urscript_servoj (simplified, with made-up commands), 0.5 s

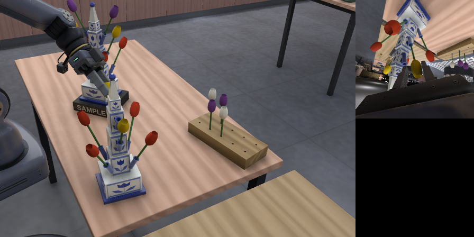R joints 0 3 123 -58 59 80, 338 -161 278, 15 -73 -67, 76 52 -40, 37. Torso joints 527. Base. Camera -129 -887 759, 59 58 -56, 72 -70 3
servoj([-0.0059, 0.0520, 2.1438, -1.0123, 1.0364, 1.4031])
rq_move(170)
set_torso([0.527])
set_base([0.000, 0.000, 0.0000])

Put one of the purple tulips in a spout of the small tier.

servoj([-0.1269, -0.0103, 2.0900, -0.9211, 1.1818, 1.3609])
